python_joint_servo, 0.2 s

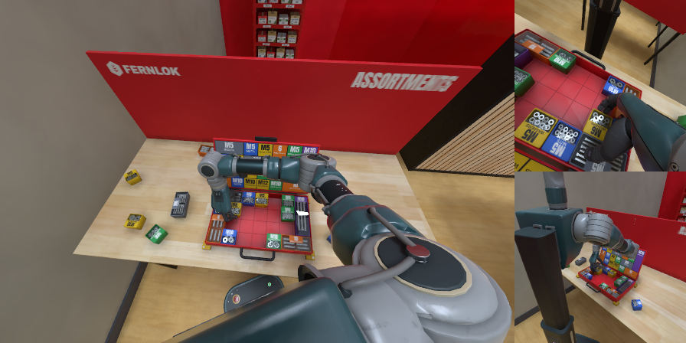R joints 53 22 -78 87 75 -97 -86, 421 -38 62, 18 -33 -93, -86 40 -31, 75, tips 15 2 124, 24 92 125, 6 92 125, -10 41 65, -22 39 59. Torso joints 852. Base. Head -20 55. Camera 122 -27 712, 54 -19 -82, -34 -94 0
arm.servo_j([0.921, 0.387, -1.356, 1.519, 1.308, -1.687, -1.500])
arm.gripper.move(0.075)
arm.move_thumb(0.015, 0.002, 0.124)
arm.move_index(0.024, 0.092, 0.125)
arm.move_middle(0.006, 0.092, 0.125)
arm.move_ring(-0.010, 0.041, 0.065)
arm.move_little(-0.022, 0.039, 0.059)
torso.move(0.852)
base.move(0.000, 0.000, 0.000)
head.move(-0.348, 0.961)

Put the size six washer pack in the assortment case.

arm.servo_j([0.923, 0.359, -1.300, 1.480, 1.350, -1.675, -1.406])
arm.move_index(0.024, 0.091, 0.125)
arm.move_middle(0.006, 0.091, 0.125)
